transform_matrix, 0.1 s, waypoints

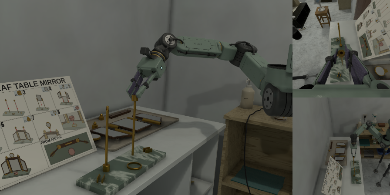R 659 208 242, 0 77 -64, 100 -5 -6, 21. Base. Camera 122 1010 428, 51 -83 -21, -84 -53 5
matrix: 0.079 0.997 0.000 0.659 0.641 -0.051 0.766 0.208 0.764 -0.060 -0.643 0.242; gripper: 0.021
base: 0.000 0.000 0.000

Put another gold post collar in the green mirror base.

matrix: 0.057 0.998 0.019 0.659 0.640 -0.051 0.767 0.208 0.766 -0.032 -0.642 0.235; gripper: 0.010
